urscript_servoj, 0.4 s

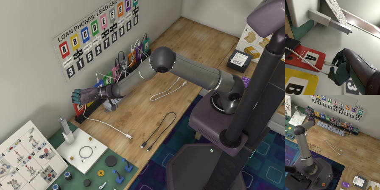R joints -45 61 -16 85 -14 -53 -52, 652 437 181, 95 18 -25, -15 98 16, 0, tips 17 34 106, 19 54 107, 7 43 74, -10 40 66, -22 39 59. Torso joints 685. Base. Camera -175 811 1168, 45 -47 -76, -72 -69 0
servoj([-0.7921, 1.0636, -0.2765, 1.4908, -0.2439, -0.9238, -0.9138])
rq_move(255)
set_thumb([0.017, 0.034, 0.106])
set_index([0.019, 0.054, 0.107])
set_middle([0.007, 0.043, 0.074])
set_ring([-0.010, 0.040, 0.066])
set_little([-0.022, 0.039, 0.059])
set_torso([0.685])
set_base([0.000, 0.000, 0.0000])

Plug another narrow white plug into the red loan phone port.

servoj([-0.7820, 1.0826, -0.2707, 1.4873, -0.2439, -0.9462, -0.9068])
set_thumb([0.017, 0.041, 0.106])
set_index([0.019, 0.048, 0.106])
set_middle([0.006, 0.043, 0.074])
set_ring([-0.011, 0.040, 0.066])
set_little([-0.021, 0.039, 0.060])
